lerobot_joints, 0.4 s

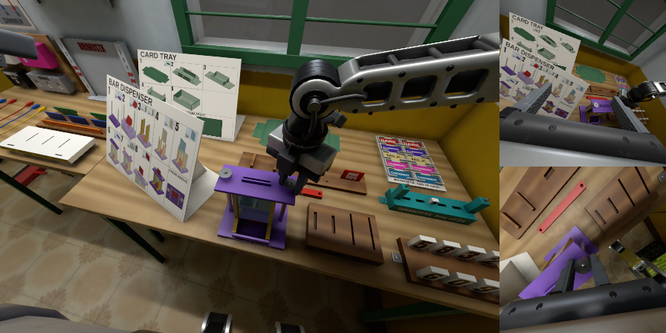R joints 104 23 -106 110 -81 76 120, 369 -48 188, -1 -1 -100, -59 -81 1, 29. L joints 17 60 50 137 -79 100 30, 319 315 446, 77 -41 -50, -33 -91 24, 110. Torso joints 432. Base. Camera 118 9 522, 65 8 -75, 12 -99 0
{"right_j1.pos": 103.7, "right_j2.pos": 23.3, "right_j3.pos": -106.5, "right_j4.pos": 110.5, "right_j5.pos": -81.2, "right_j6.pos": 76.1, "right_j7.pos": 120.2, "right_grip.pos": 26, "left_j1.pos": 17.3, "left_j2.pos": 60.4, "left_j3.pos": 50.4, "left_j4.pos": 136.6, "left_j5.pos": -79.0, "left_j6.pos": 99.8, "left_j7.pos": 30.3, "left_grip.pos": 100, "t1.pos": 431.8, "forward.pos": 0.0, "left.pos": 0.0, "turn_left.pos": 0.0}

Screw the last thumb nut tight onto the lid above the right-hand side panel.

{"right_j1.pos": 105.1, "right_j2.pos": 23.2, "right_j3.pos": -108.0, "right_j4.pos": 110.8, "right_j5.pos": -80.5, "right_j6.pos": 74.0, "right_j7.pos": 158.3, "right_grip.pos": 0, "left_j1.pos": 17.3, "left_j2.pos": 60.4, "left_j3.pos": 50.4, "left_j4.pos": 136.5, "left_j5.pos": -79.0, "left_j6.pos": 99.8, "left_j7.pos": 30.3, "left_grip.pos": 100, "t1.pos": 431.6, "forward.pos": 0.0, "left.pos": 0.0, "turn_left.pos": 0.0}
